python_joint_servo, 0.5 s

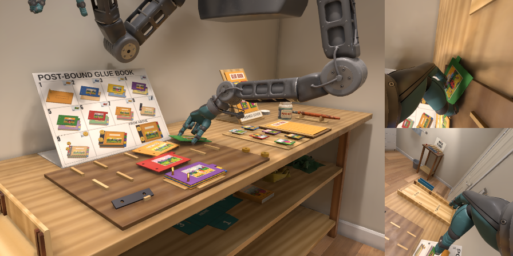R joints 33 23 -14 126 23 -114 26, 506 -214 432, 0 0 -100, 100 0 0, 96, tips 15 -12 123, 21 106 124, 4 106 125, -13 107 122. L joints -6 19 -84 102 -22 -38 -32, 113 -143 23, 61 -16 -78, 37 92 10, 55, tips 15 -9 124, 21 -42 64, 4 -116 124, -10 -41 66. Torso joints 593. Base. Camera 883 596 333, -71 -67 -24, -69 73 0
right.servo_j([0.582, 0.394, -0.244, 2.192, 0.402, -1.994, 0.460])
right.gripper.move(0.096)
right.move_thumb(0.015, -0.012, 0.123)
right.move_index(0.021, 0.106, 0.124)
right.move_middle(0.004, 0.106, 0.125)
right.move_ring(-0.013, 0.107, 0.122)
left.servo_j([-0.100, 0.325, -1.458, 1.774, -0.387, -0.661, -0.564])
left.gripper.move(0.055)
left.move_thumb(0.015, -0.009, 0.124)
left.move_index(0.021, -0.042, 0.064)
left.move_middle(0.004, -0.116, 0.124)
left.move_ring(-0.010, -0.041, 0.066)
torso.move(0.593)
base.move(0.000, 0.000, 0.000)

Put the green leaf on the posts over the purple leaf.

right.servo_j([0.584, 0.394, -0.244, 2.191, 0.402, -1.995, 0.460])
left.servo_j([-0.074, 0.341, -1.485, 1.838, -0.370, -0.717, -0.559])
left.gripper.move(0.039)
left.move_thumb(0.015, -0.016, 0.124)
left.move_index(0.021, -0.041, 0.064)
left.move_middle(0.004, -0.110, 0.126)
left.move_ring(-0.010, -0.040, 0.067)
